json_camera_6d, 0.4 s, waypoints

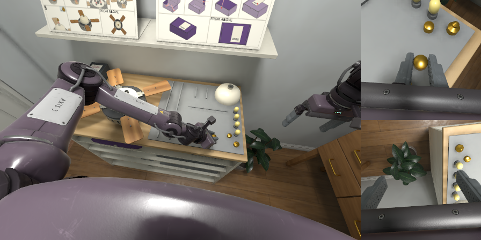R 420 18 468, 0 54 84, -98 -15 10, 110. L 162 79 674, 65 12 75, 43 76 -49, 22. Base. Head 10 57. Camera 1496, 0 -54 -84
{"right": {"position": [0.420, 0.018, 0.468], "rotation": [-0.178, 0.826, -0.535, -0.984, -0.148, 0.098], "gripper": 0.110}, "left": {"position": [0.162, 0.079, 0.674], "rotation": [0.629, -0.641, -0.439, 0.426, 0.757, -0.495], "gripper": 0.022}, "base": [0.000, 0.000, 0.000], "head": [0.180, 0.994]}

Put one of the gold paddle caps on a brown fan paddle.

{"right": {"position": [0.419, 0.018, 0.468], "rotation": [-0.178, 0.826, -0.534, -0.984, -0.147, 0.100], "gripper": 0.110}, "left": {"position": [0.047, -0.014, 0.659], "rotation": [0.592, -0.774, -0.225, 0.665, 0.626, -0.407], "gripper": 0.000}, "base": [0.000, 0.000, 0.000], "head": [0.180, 0.994]}
